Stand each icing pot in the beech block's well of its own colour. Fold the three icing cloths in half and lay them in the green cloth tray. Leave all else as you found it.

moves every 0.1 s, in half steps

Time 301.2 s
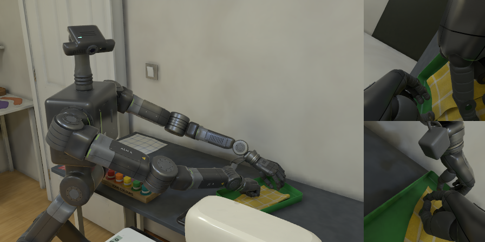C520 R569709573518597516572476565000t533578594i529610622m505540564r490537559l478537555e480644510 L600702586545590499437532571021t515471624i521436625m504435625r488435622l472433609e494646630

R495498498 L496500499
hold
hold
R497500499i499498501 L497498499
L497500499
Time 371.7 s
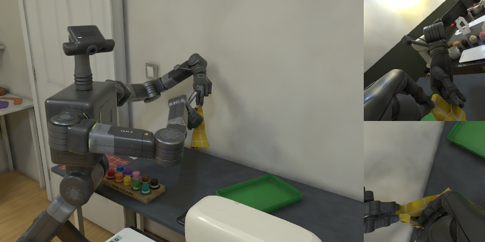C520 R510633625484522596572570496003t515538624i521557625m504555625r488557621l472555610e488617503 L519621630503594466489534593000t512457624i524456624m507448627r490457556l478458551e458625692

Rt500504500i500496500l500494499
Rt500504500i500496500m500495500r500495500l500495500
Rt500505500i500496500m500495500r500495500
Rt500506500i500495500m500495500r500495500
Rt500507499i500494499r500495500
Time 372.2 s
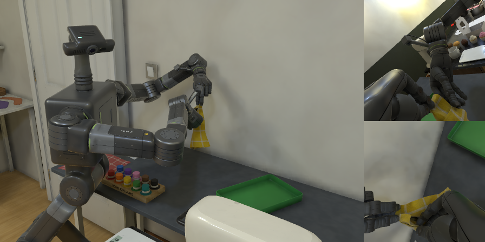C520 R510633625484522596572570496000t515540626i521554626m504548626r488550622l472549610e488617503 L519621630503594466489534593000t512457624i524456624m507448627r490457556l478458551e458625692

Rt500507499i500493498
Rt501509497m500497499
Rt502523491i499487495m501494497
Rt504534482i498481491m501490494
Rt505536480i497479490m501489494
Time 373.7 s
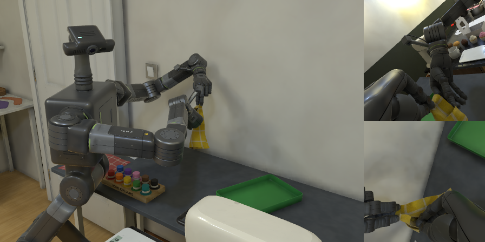C520 R510633625484522596572570496000t514549623i522551626m505550626r488547622l472549610e488617503 L519621630503594466489534593000t512457624i524456624m507448627r490457556l478458551e458625692

hold
hold
R494496496
R492494490
R488494485
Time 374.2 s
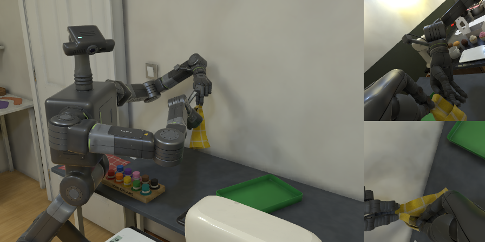C520 R510633624484522596572570496000t514549623i522551626m505550626r488547622l472549610e488617503 L519621630503594466489534593000t512457624i524456624m507448627r490457556l478458551e458625692

R483492481
R482492479
R485492480
R486494486
R490496491
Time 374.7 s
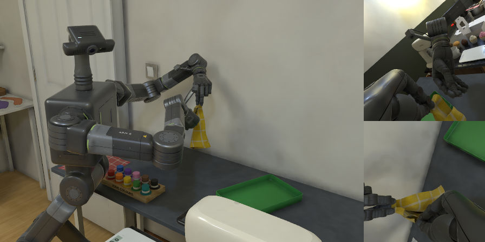C520 R506631620484522596572570496000t514549623i522551626m505550626r488547622l472549610e488617498 L519621630503594466489534593000t512457624i524456624m507448627r490457556l478458551e458625692

Rt502503499i498494498m499498498r500504500l500503500
hold
Rt502502499i498495498m500499498l500503500
Rt501501499i500495499m500499499
Rt501500499i500496499m500499499
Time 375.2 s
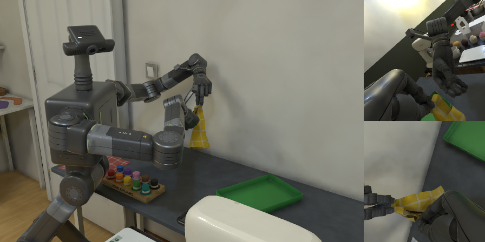C520 R506631620484522596572570496000t514547623i522553626m504551626r488551622l472553609e488617498 L519621630503594466489534593000t512457624i524456624m507448627r490457556l478458551e458625692

Rt501498500i500497500m499500500
hold
hold
Ri500499500
Rt501500499
hold
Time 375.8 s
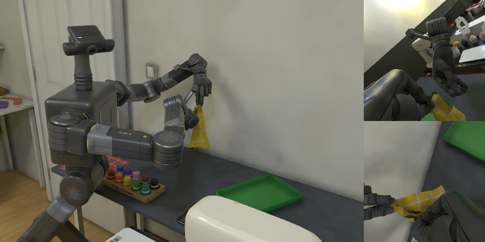C520 R506631620484522596572570496000t513545623i522552626m503551626r488551622l472553609e488617498 L519621630503594466489534593000t512457624i524456624m507448627r490457556l478458551e458625692

hold
Rt500501500m500499500
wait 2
Rt501501499
hold
Rm501499499
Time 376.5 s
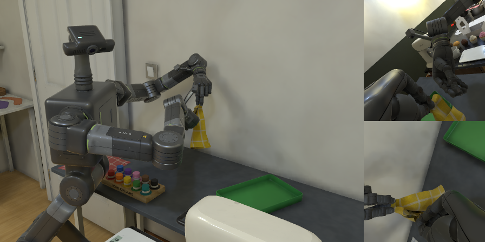C520 R506631620484522596572570496000t513544622i522552626m503550626r488551622l472553609e488617498 L519621630503594466489534593000t512457624i524456624m507448627r490457556l478458551e458625692

L497496499500498500500
R499498496 L497496499500496500500
R498498494503500497500 L497498497500494500500
R500500494504502494500 L497498497500490500500
R499500492504502492500t501500500i501500500m500501500l500501500 L497498497502486499500
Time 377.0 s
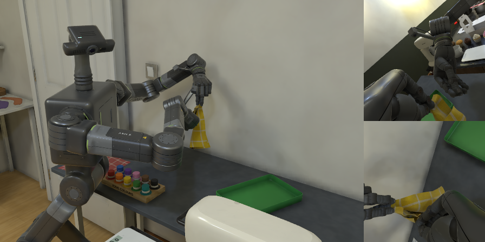C520 R507631619485521597573568496000t514544622i522551626m504550625r488551622l472553609e487618497 L519621630505594466485535593000t512457624i524456624m507449627r490457556l478458551e456624693

R499500492505502490500t500498500i501502500r500501500l500502500 L496496499502482499500
R500502489505502490500t500491501i501507501m500506500r500506500l501505500e497510491 L496496499500480500500
R502502489505504490500t500492501m500504500r500504500l500503500e497510491 L497496497500480500500
R502500489507504489500t500491501i500507500m500507500r500507500l500506500e495514491 L497498497500478500500e460468520
R500500489507502489500t500497501i499502499m500503500r500502500l500503500 L497498497499478498500
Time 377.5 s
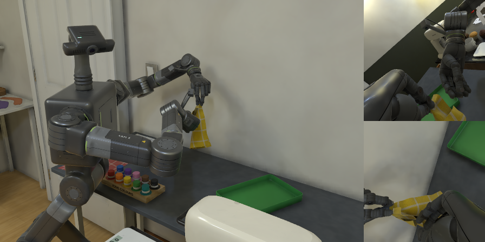C520 R508632617490518598579561497006t514536623i523558627m504556625r488556622l472557609e486621494 L519621630511594468468534588000t512457624i524456624m507449627r490457556l478458551e448619698

R500502489506502487500t501497501i498503499m500504500r500504500l500505500 L497496497499478498500
R500502489506504487500i499501500e492536494 L497498497500478500500
R500502489507504489500t501498500i499502500m500503500r500503500l500503500e489544498 L499498498500478500500
R503500490507502489500t500499500m500501500e487542498 L499498498500480500500
R503500490507502489500t501499500i499501499m500502500r500502500l500502500e487540498 L499496496500478500500
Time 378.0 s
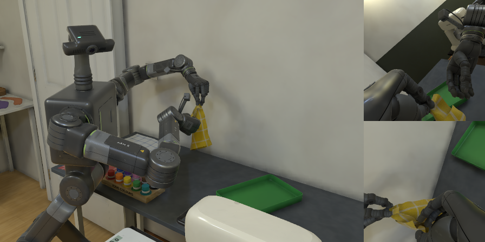C520 R508633615493513599585553499013t515533624i521561626m504560625r487561621l472563609e483630491 L519621631517594470451534580000t512457624i524456624m507449627r490457556l478458551e436604701

R502502489507504489500e487542498 L499496496500478500500
R502502489507504489500t500498501i500502500m500502500r500503500l500502500e487538498 L499496496500478500500
R502502489507504489500t500499500i500501500r500501500 L499496496499478498500
R503502490505504490500t500498500i500502500m500502500r500502500l500502500 L499498498499480498500
R503502490505502490500t500500499i500501500m501500500r500500501l501500500 L499498496500480500500
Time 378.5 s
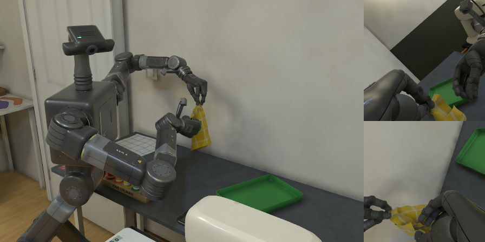C520 R510634612498508600590544498016t515531624i521562625m504563625r487563622l472565610e480639490 L519620630523594474436535569000t513457624i524455624m507449627r490457556l478458551e428589701

R502500493505502490500t500498500i500502500m500502500r500502500l500502500 L499498496500482500500
R502500493504502492500e485528501 L499498496500486500500
R502500493502502495500 L499498496500492500500
Re489524504 L499498498500494500500i495511494
R501500497502500499500
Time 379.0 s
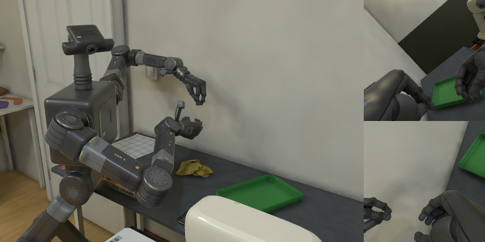C520 R510634611500506600592538498020t515530624i521564625m504565625r487565622l472567610e477645490 L519620630526594477429535561000t514452622i523457623m506450627r490457556l478458551e425581699

R499498498502500499500
Lt501506502i501493502m500500498r500502504l501501503
Lr500502506l501502505
Lt502501501i500496501m500503497r500502507l501502506
Lt505477488i497509495m498517490r500499500l501500500
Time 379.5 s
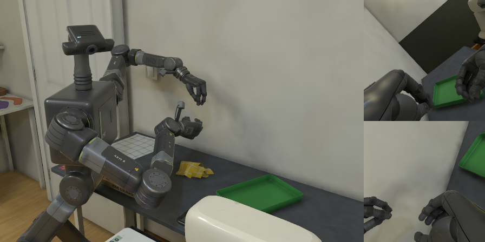C520 R510634611500505600592538498020t515529624i521564625m504565625r487565622l472567610e476646490 L519620630526594477429535561000t513452622i523454624m506446627r490459562l479460556e425581698

Lt504484492i499506497m498514493r500500497
R501500497 L502500495t502494496i500502499m498509495r500500497
Lt501503500i501496502m500505498r500499497l500500498
Lt501505501m503502499r500499497l500500498
Li501497502r500499499l500499499
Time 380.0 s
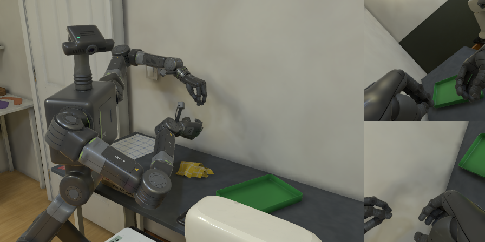C520 R511634611500505600592538498020t515529624i521564625m504565625r487565622l472567610e476646490 L519621630526594477429535561000t514451621i524453624m505448626r490458558l479460553e425581698

Lt500504501m500502499r500500501l500500501
Ri500501500 Lt499504501i502497501r500501502
Rt500494501i500507502m501496497r500499499 Lr500501502l500500502
Rt500481503i498521503m501484484r501487491l502495498 Lm500501500l500500501
Rt500468501i496533500m502478465r502475472l506477485
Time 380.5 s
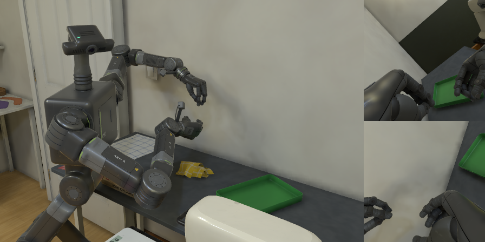C520 R511634611500505600592538498033t515518627i520579628m504553615r488557616l473564608e476646490 L519621630526594477429535561000t514452621i525453625m505448626r490459560l478459554e425581698

Rt501468499i495531497m502484460r502478457l507473469 Lr500500501
Rt500476496i496521496m501497469r502488460l505480460 Lt499504500i501497501
Rm500501484r501499477l501494467
Rm500500493r500501488l500499484 Lm499500500
Rm500499497r500501495
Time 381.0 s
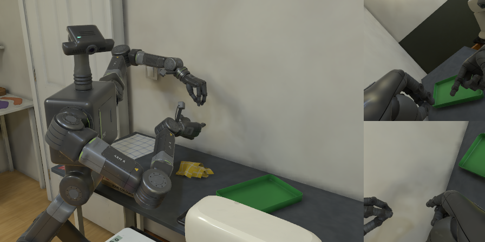C520 R511634611500505600592538498070t515488623i515604624m506543576r490540569l479539563e476646490 L519621630526594477429535561000t514455620i526449626m505449626r490459560l478460554e425581698

Rr500501496l500500496
Rt500506501i499498500
Rt500511501i499493501r500500499 Li499501500m501500500
Rt500515501i500488501
Rt500513500 Lt498500501m501501499
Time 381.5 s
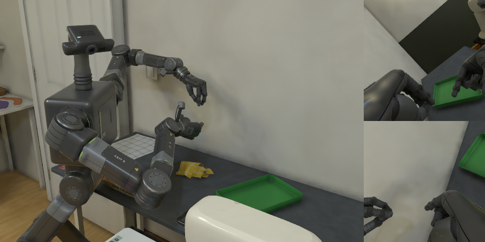C520 R511634611500505600592538498052t515501624i515592627m506543575r490540566l479539559e476646490 L519621630526594477429535561000t514455621i525450626m505449626r490459560l478460554e425581698

Rt500512500i500495499 Li499502499
Rt500513500i500494499
Rt500513500i500491499
Rt500511500i500490500
Rt500509500i500489500
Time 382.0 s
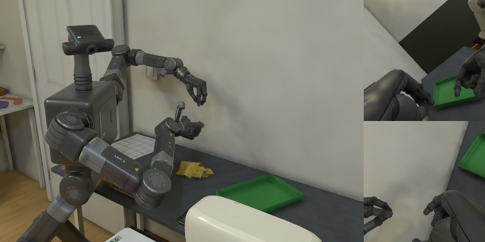C520 R510634611500505600592538498028t515519624i515581625m506543575r490540566l479539559e476646490 L519621630526594477429535561000t514455621i525450625m505448626r490459560l478460554e425581698

Rt500507500i500488500 Lt499501500
Rt500501500i500495500 Li499502499
Rt500502500i500495500
Rt501504499i501494499m500500499
Rt501500500i500498500m500501500
Rt500504499i500495499
